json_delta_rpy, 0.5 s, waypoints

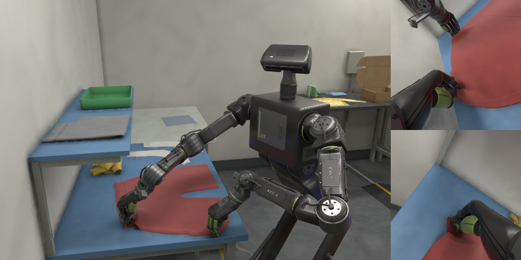R 670 -132 837, 0 -1 -100, 81 -59 0, 0, tips 14 58 121, 22 52 126, 4 47 125, -12 47 122, -28 49 109. L 406 83 836, 0 0 -100, -93 36 -1, 0, tips 13 -58 116, 25 -59 125, 3 -55 123, -12 -53 122, -28 -55 109. Base. Camera 1010 967 1574, -48 -82 -31, -86 51 -1

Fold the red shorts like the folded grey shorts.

{"right": {"position": {"x": 2.6, "y": -1.4, "z": -3.3}, "rotation": {"roll": 0.1, "pitch": 0.2, "yaw": 0.0}, "thumb": {"thumb_x": 1.3, "thumb_y": -17.4, "thumb_z": 4.0}, "index": {"index_x": -1.3, "index_y": 2.1, "index_z": -0.1}, "middle": {"middle_x": -0.3, "middle_y": 6.9, "middle_z": 1.0}, "ring": {"ring_x": 0.0, "ring_y": 7.4, "ring_z": 0.0}, "little": {"little_x": 0.0, "little_y": 7.5, "little_z": 0.2}}, "left": {"position": {"x": 0.3, "y": 0.6, "z": -1.5}, "rotation": {"roll": 0.1, "pitch": 0.1, "yaw": 0.0}, "thumb": {"thumb_x": 7.0, "thumb_y": -19.4, "thumb_z": -13.9}, "index": {"index_x": -5.9, "index_y": 23.8, "index_z": -11.0}, "middle": {"middle_x": 1.6, "middle_y": 7.5, "middle_z": -3.6}, "ring": {"ring_x": 0.0, "ring_y": 0.1, "ring_z": 0.0}, "little": {"little_x": 0.1, "little_y": 0.0, "little_z": 0.0}}}
